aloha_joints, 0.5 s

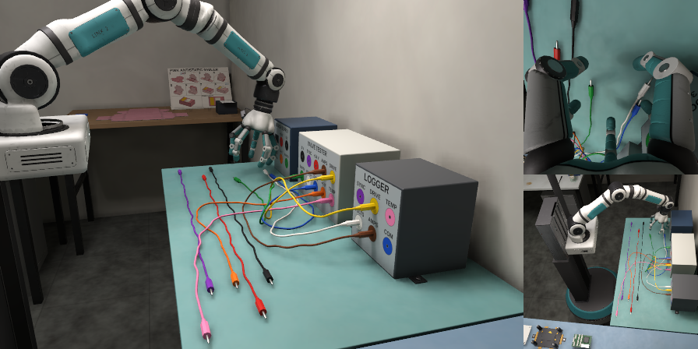R joints -17 54 71 6 70 56, 626 205 63, -27 2 -96, 72 -66 -22, 110, tips 0 -63 146, 59 -19 146, 37 51 146, -37 51 147, -60 -19 147. Torso joints 666. Base. Camera 217 -1003 393, 33 90 -29, 94 -35 -1
[-0.303, 0.947, 1.236, 0.112, 1.215, 0.974, 0.69, 0.000, -0.063, 0.146, 0.059, -0.019, 0.146, 0.037, 0.051, 0.146, -0.037, 0.051, 0.147, -0.060, -0.019, 0.147, 0.666, 0.000, 0.000, 0.000]

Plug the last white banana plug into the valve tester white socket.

[-0.295, 1.023, 1.172, 0.118, 1.203, 0.969, 0.70, 0.000, -0.063, 0.146, 0.059, -0.019, 0.146, 0.037, 0.051, 0.146, -0.036, 0.051, 0.146, -0.059, -0.019, 0.147, 0.666, 0.000, 0.000, 0.000]
